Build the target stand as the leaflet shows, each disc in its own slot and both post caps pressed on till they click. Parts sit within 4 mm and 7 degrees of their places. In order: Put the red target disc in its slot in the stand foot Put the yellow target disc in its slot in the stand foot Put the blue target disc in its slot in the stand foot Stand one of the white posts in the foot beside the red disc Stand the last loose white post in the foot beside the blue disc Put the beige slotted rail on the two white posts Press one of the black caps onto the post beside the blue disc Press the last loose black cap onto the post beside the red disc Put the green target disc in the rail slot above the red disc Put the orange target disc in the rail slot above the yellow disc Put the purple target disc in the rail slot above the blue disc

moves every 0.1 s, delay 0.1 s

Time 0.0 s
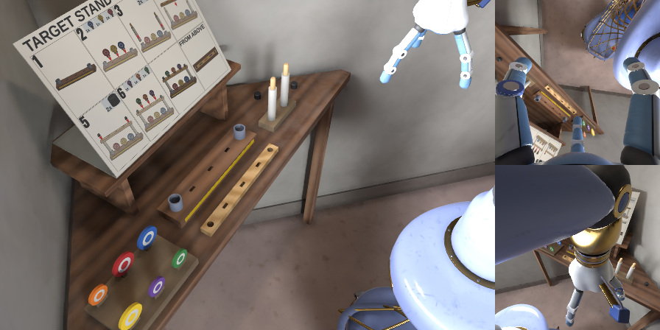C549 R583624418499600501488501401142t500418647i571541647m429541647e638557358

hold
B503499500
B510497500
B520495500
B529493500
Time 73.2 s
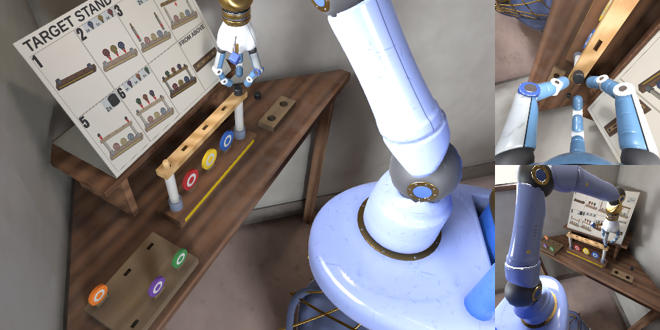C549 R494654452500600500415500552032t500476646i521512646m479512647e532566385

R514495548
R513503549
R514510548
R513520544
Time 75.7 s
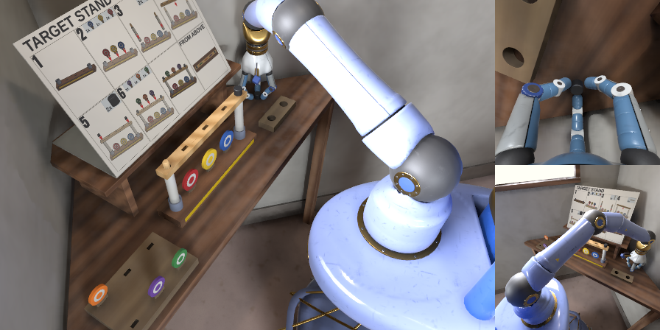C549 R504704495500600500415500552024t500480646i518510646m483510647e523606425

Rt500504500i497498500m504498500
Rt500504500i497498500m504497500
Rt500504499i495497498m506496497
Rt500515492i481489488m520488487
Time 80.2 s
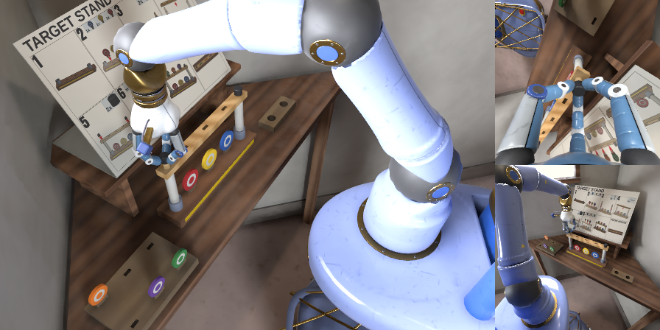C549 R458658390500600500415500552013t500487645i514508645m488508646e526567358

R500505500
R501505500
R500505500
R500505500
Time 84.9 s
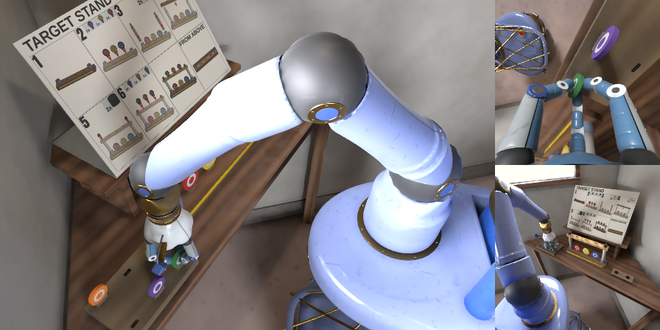C549 R463692354500600500415500552013t500486647i514508647m488507647e521574342

Rt500500499i495497500m503498500
Rt500499499i495497499m500500499
Ri495496499
Ri495496499
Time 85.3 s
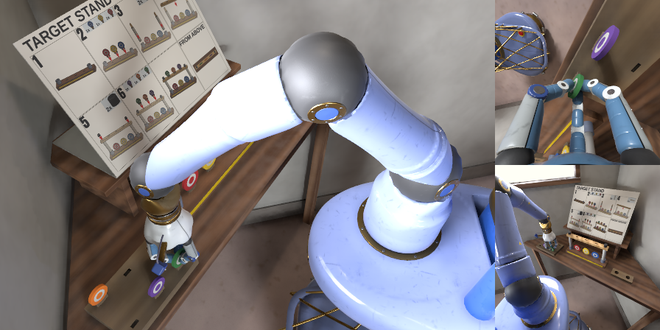C549 R463692354500600500415500552008t500485647i509506647m490506647e521574342

Rt500506497i494496496m508495496
Rt500518491i481489486m522487486
Rt500527483i472483473m532481473
R500499500t500529481i470481470m532481470
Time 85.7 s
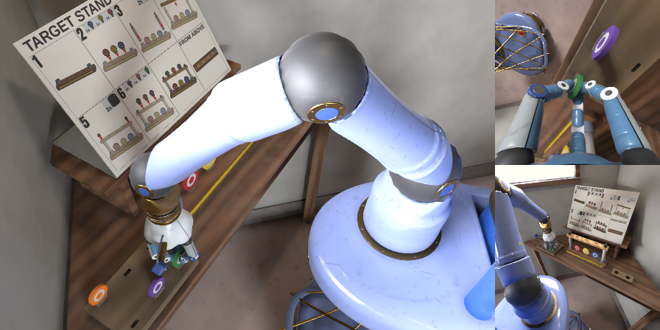C549 R463692354500600500415500552002t500487646i505504645m494504645e521574342

R500492500i469481469m531481470
R500485500t500527482
R500479500
R500474503
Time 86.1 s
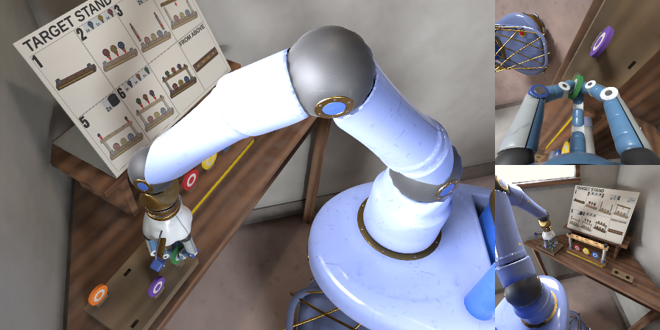C549 R463688354500600500415500552000t500488645i505504645m495504645e523572343

R500466511500501500500
R501460520
R501461528
R501464533
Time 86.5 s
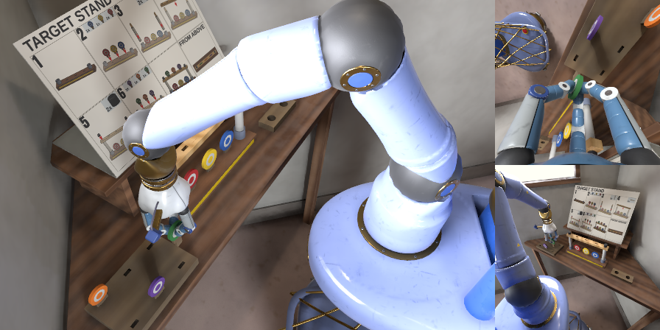C549 R463672360499600499415500553000t500488645i505504645m495504645e530566346

R501467536
R501468538500501499500
R501469539e504496511
R501469539e503498510
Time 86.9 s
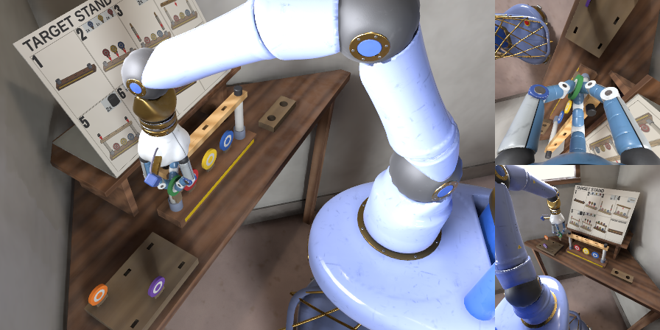C549 R464657377500600499416500554000t500488645i505504645m495504645e534562354

R501470539
R501473540501501500500
R501480541
R502490540500501500500
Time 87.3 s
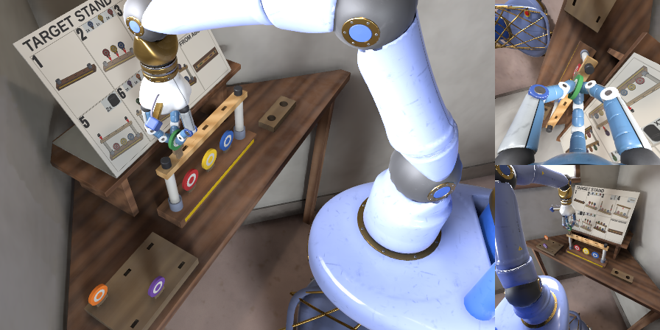C549 R464645394500600500416500554000t500488645i505504645m495504645e535562359

R501505527
R500517511
R500515502
R500507500
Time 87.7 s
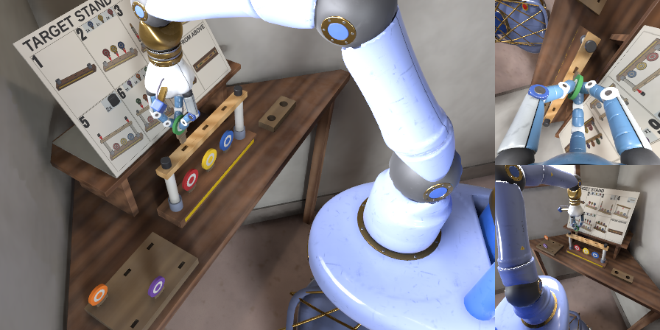C549 R464648404500600499417500555000t500488645i505504645m495504645e531564363

hold
hold
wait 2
R501501499
R501503499
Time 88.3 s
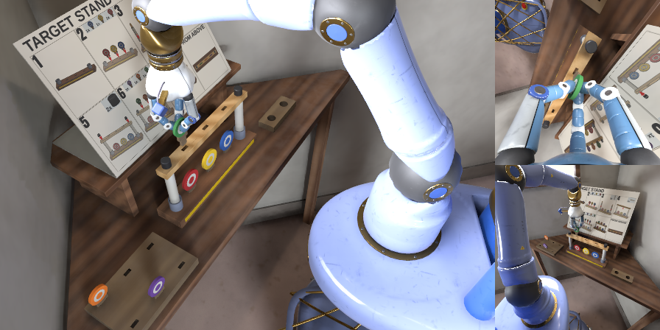C549 R464649404500600500417500555000t500488645i505504645m495504645e531564363

R500504499
R500505500
R500505500
R500505500
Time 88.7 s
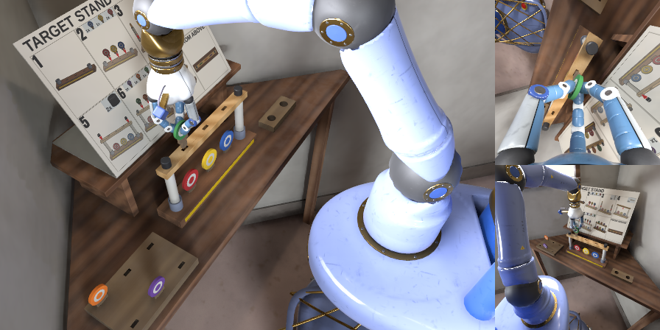C549 R464650404500600500417500555000t500488645i505504645m495504645e530564363

R500505500
R500506500
R500506500
R500505500
